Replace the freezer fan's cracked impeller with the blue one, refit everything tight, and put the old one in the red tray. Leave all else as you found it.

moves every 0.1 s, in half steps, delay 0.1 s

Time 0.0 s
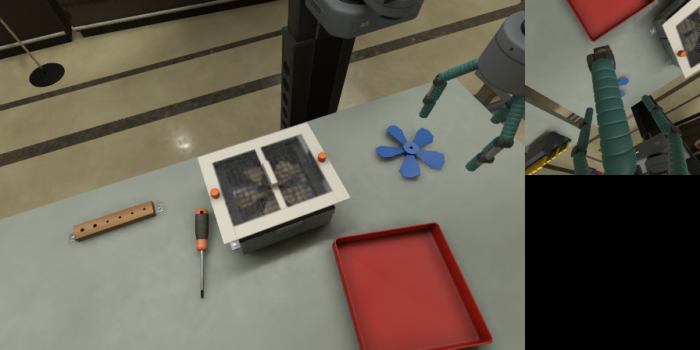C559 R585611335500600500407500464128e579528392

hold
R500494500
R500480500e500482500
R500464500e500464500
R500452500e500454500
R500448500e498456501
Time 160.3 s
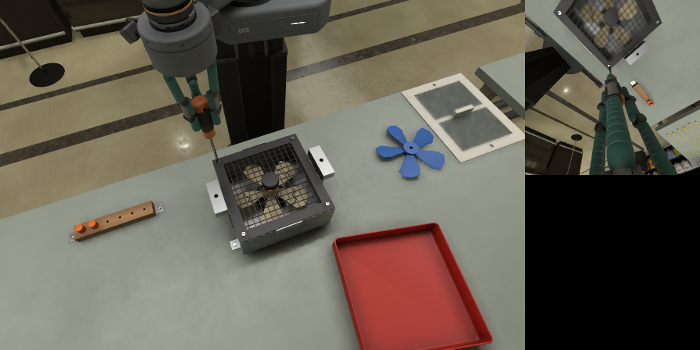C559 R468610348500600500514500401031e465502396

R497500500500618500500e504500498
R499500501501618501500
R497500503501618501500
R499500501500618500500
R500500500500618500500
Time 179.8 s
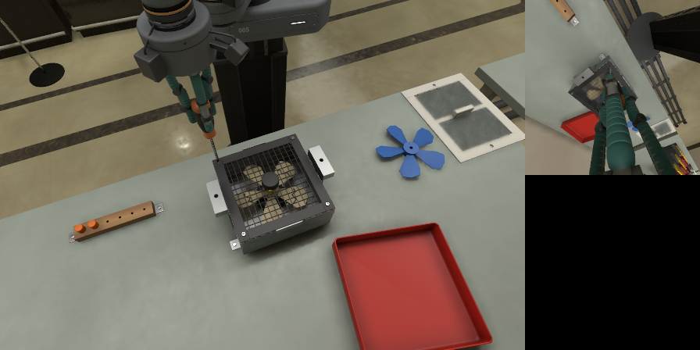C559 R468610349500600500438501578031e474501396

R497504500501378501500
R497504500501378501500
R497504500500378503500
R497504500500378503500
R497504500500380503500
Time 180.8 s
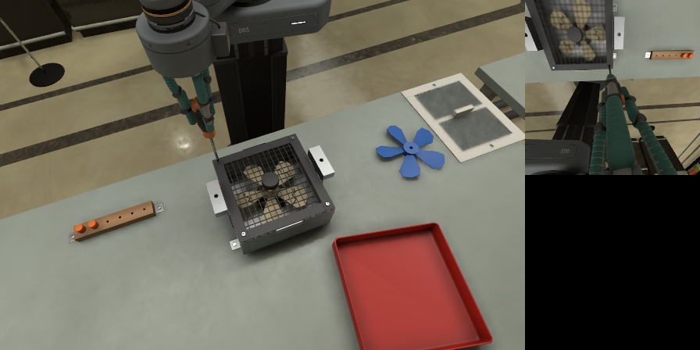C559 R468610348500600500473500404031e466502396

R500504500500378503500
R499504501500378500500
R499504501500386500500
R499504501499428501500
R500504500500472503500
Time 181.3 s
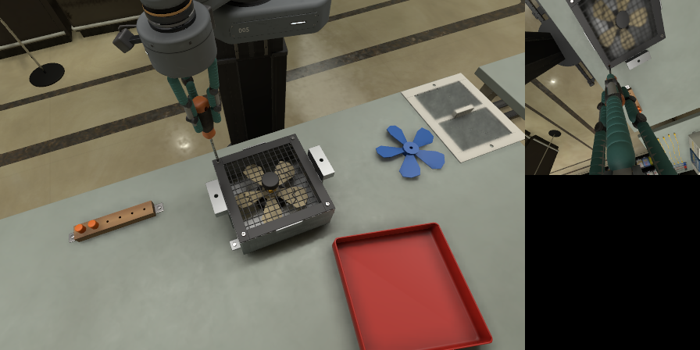C559 R468610348500600500563500422031e463502396

hold
hold
R497496500
R499486501500504500500
R501472501499522501500
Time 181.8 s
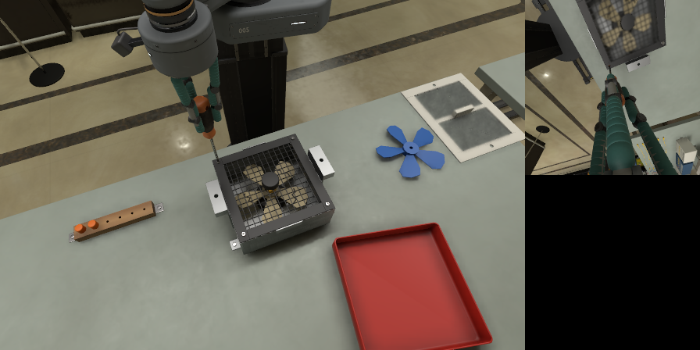C559 R468608348500600500563500423031e463502397

R507466504499546501500
R510472507500574500500
R512482508500596500500
R514490508500610500500
R516494510500612500500
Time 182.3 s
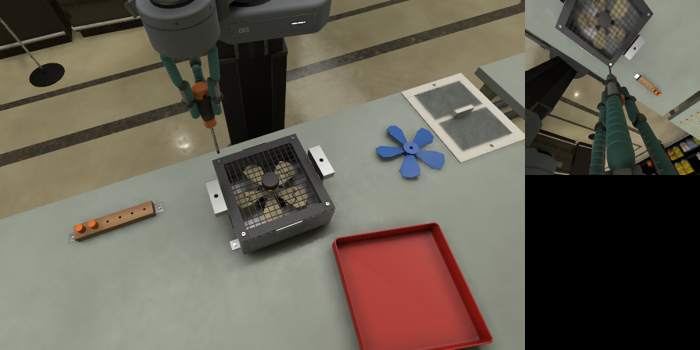C559 R471602350499600500497500400031e466501402

R516496512499614499500
R514498511499614499500e510500512
R514498511501614499500
R516498510501614499500
R517498511500614500500
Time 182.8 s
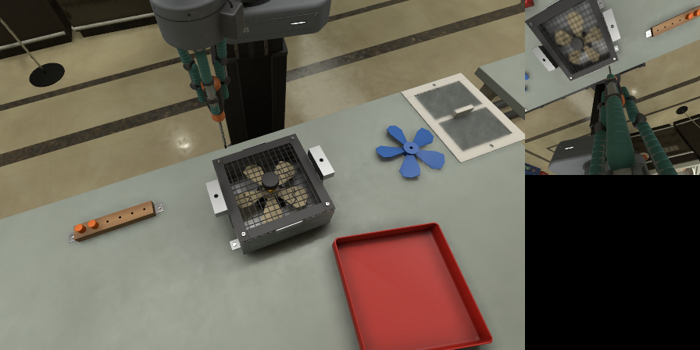C559 R475601353500600500411500454031e470501405

R519498512500612500500
R517498511500612500500
R516498510500614500500
R516498510500614500500
R517498511500614500500
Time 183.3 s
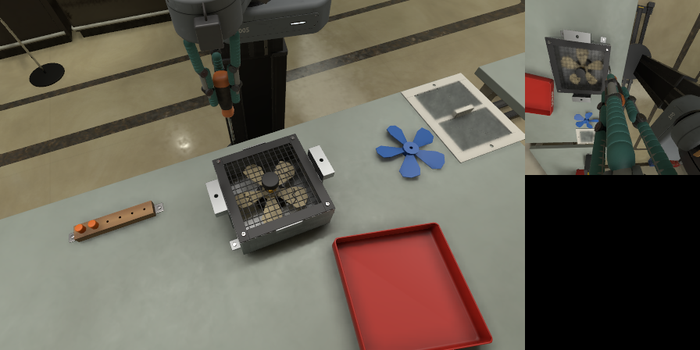C559 R479601355500600500416500554031e477501408

R517498511500614500500
R519498509499612501500
R517498508501608501500
R516498507501600501500
R511500505500576500500
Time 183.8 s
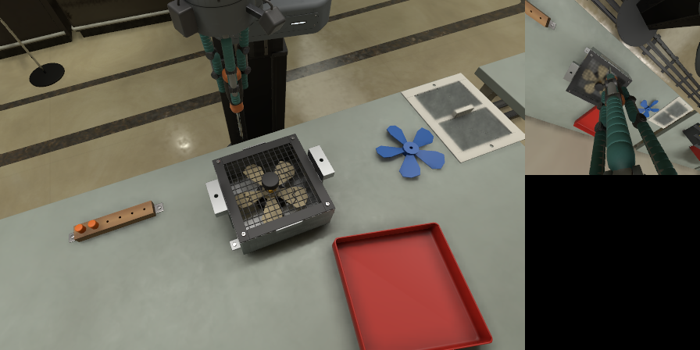C559 R484601358500600500501500600031e487502411

R507500504500550500500
R503498503500524500500
R500498500500508500500
hold
hold
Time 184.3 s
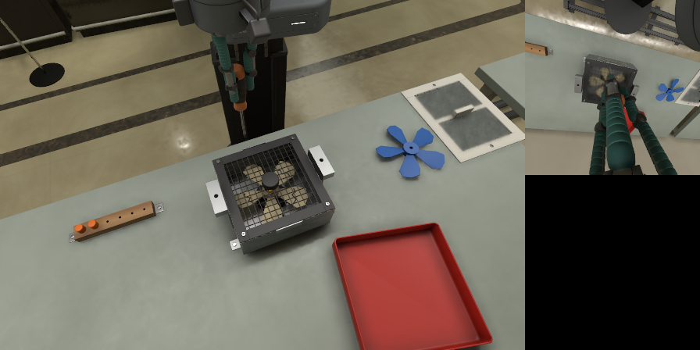C559 R485601358500600500525500597031e489502412

R516500504500516500500
R537502508500538500500
R565504513500566500500
R588504518500588500500
R598504522500600500500
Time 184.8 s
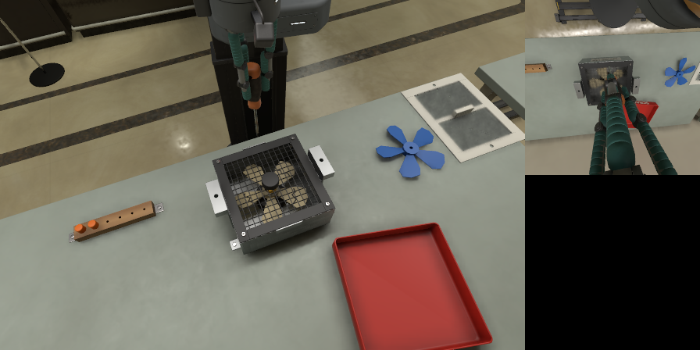C559 R497601361500600500564500577031e498502414

R595506522500600500500
R571506515500576500500
R544506509500550500500e543498505
R520502502500526497500e530498504
R507500501
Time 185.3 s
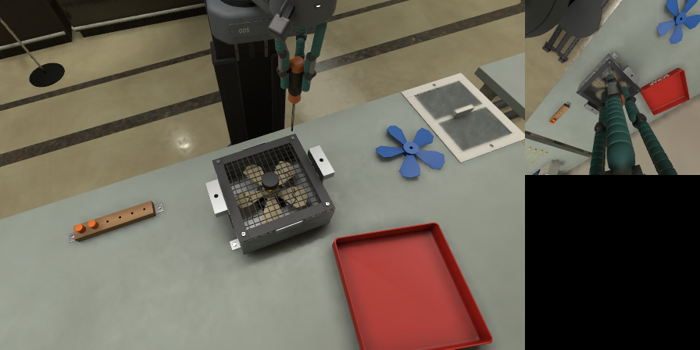C559 R514603364500600500597500526031e510502417

hold
hold
hold
hold
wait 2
R499512501
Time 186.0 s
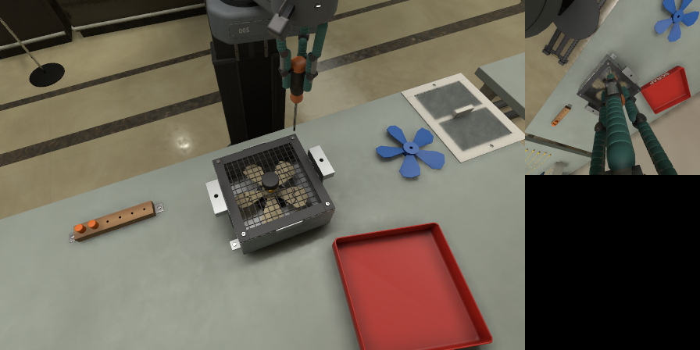C559 R514603364500600500597500526031e510502417

R500522503
R500526503e512498487
R500524500e517498485
R500518500499500501500
R500514500
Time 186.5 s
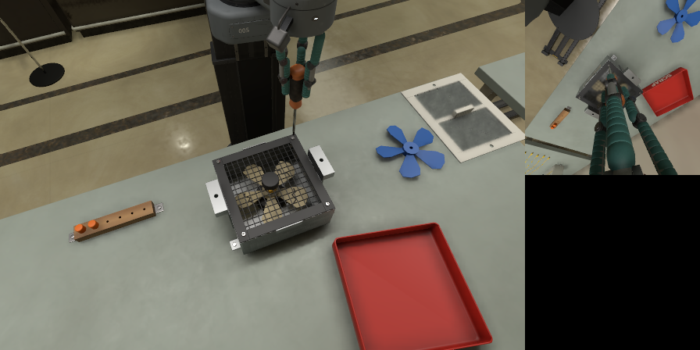C559 R514608365500600500597500526031e512501413

R500510500
R500508500e511498491
Re511498494
hold
R501502501500500500500
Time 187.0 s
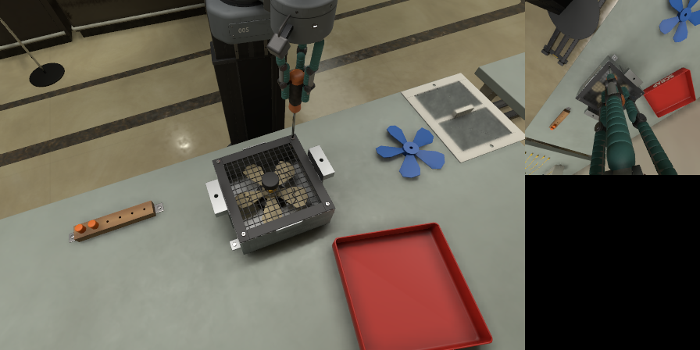C559 R514610365500600500597500526031e514501412

R500502500
hold
R500504500
R500506500
hold
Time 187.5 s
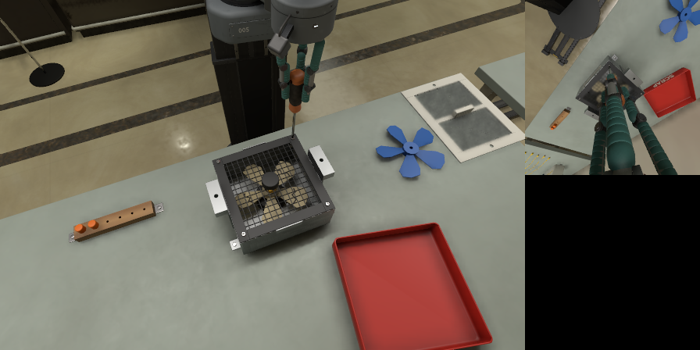C559 R514610365500600500597500526031e514501412

hold
R501506501500452500500e517502500
R501504501500404500500e528502499
R501504501500386500500e530502501
R501504501500384500500e525502499
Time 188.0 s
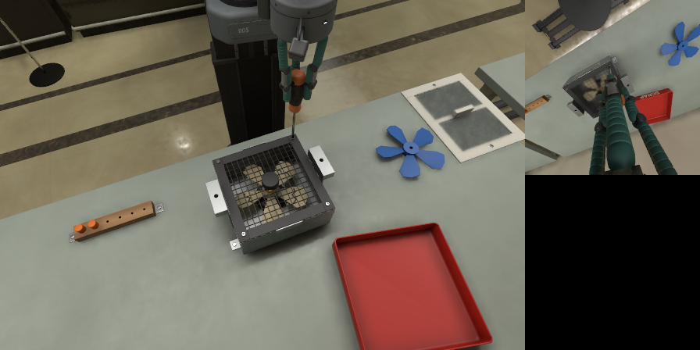C559 R514610365500600500569500572031e519501412

R500504503500382500500e521502501
R500504503500382500500
R500504503500382500500
R500504500500382500500e503500497
R499502499501384499500
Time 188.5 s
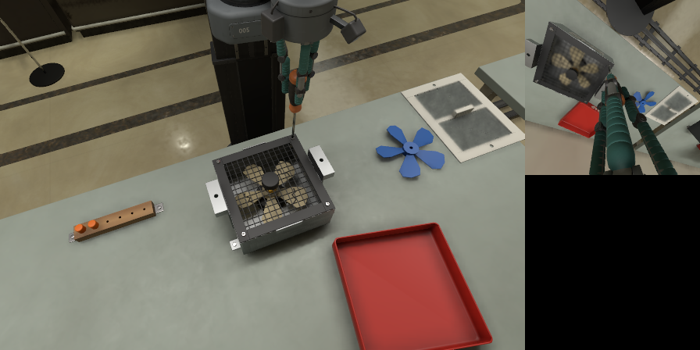C559 R514610365500600499468501595031e521501412

R500502500500384500500
R500502500500384500500
R499502499500384500500e503502497
R499502499500384500500
R500502500500384500500
